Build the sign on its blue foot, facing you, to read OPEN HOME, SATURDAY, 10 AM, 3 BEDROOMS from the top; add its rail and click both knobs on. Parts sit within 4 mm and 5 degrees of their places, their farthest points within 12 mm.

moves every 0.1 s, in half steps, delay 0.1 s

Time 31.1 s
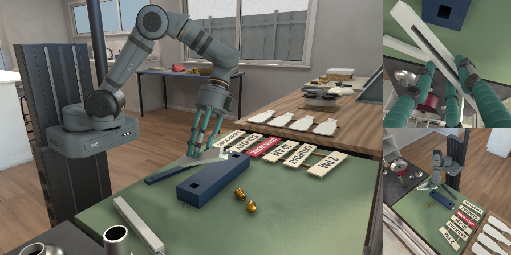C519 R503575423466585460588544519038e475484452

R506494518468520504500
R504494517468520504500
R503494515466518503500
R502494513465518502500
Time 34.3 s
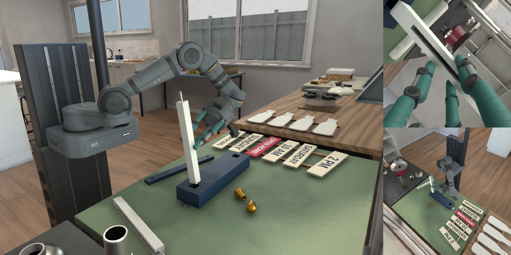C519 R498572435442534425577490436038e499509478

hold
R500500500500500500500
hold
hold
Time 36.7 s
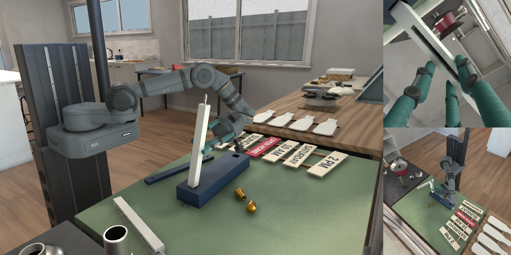C519 R505576436436513424577510437038e510526484

R512504502
R500512500501498493500
R491518498502498486500
R483520496503500481500
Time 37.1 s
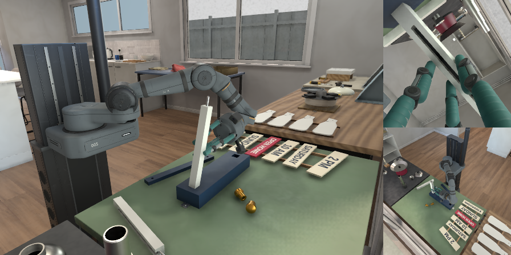C519 R506577436436514424577509437038e511528484

R478528495504500480500
R478534495504500483500
R485538496505502488500
R494536495
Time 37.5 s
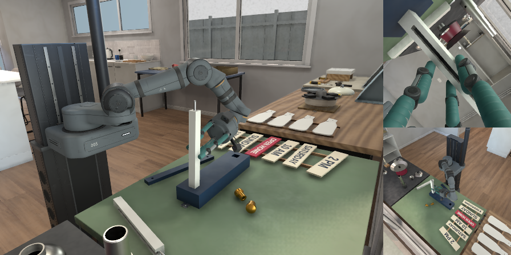C519 R502581436439523424578499438038e507523482

R498530496
R500526497
R500524497
R498522499
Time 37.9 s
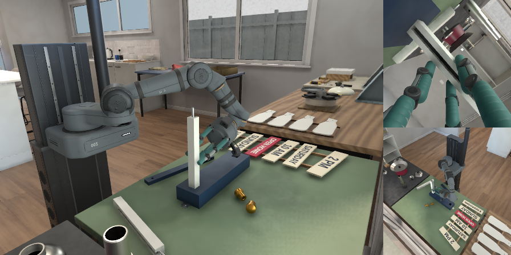C519 R502585436439524424578499437038e507526481

R498518499
hold
R500518497
hold
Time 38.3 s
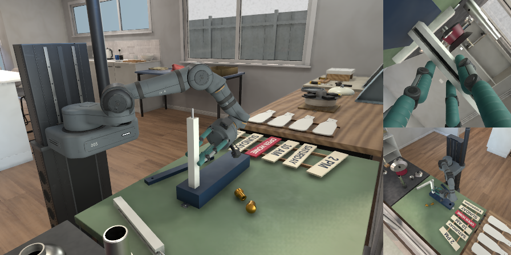C519 R501586436439522424578499437038e508527482

R501516498
R501510498
R501502498504500498518
R500500500
hold
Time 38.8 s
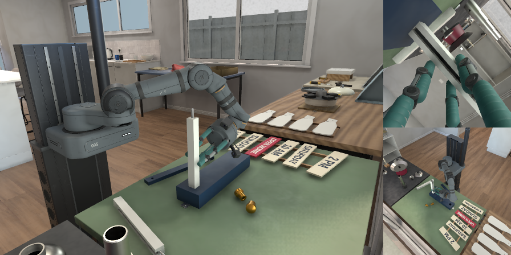C519 R502586436439523424578499437042e507527482

hold
hold
hold
R502500501
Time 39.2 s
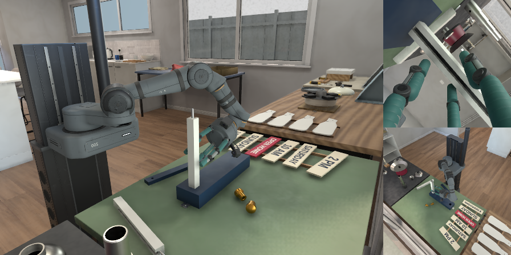C519 R502586436439524424578499437056e507526481

R511496512
R521492525
R532488540
R535486548
